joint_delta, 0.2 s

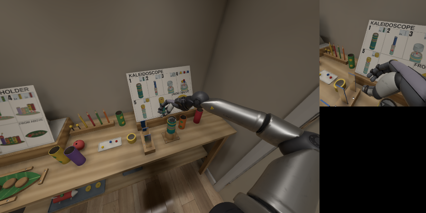R joints 138 75 47 112 114 37 -139, 504 -165 207, 0 67 -74, 100 0 0, 18, tips 13 24 105, 20 55 105, 5 55 105, -9 34 55. Torso joints 675. Base. Head -19 39. Camera 131 -30 579, 73 -25 -64, -32 -95 0

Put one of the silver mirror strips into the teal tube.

R492470460564389418634499t500500500i500500500m500500500r500500500 B500500500
